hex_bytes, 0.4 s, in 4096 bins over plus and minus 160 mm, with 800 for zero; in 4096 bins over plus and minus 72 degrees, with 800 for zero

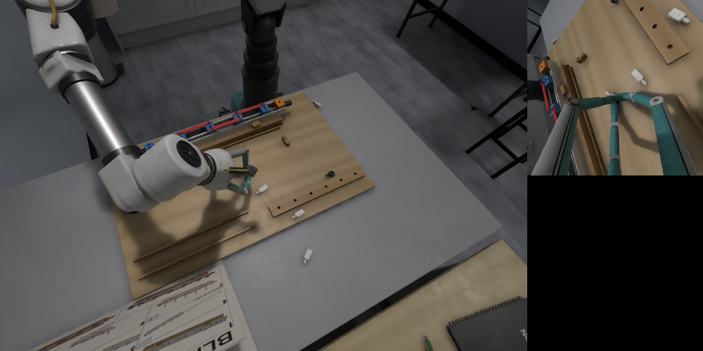R -30 578 334, 33 83 46, -49 56 -66, 0, tips 0 -3 198, 8 3 198, -8 3 199. Base. Camera 607, 3 87 49, 100 -3 0

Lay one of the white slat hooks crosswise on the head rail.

7FB79C760800800800FFF8007DC80B8248118147E581080A800800800
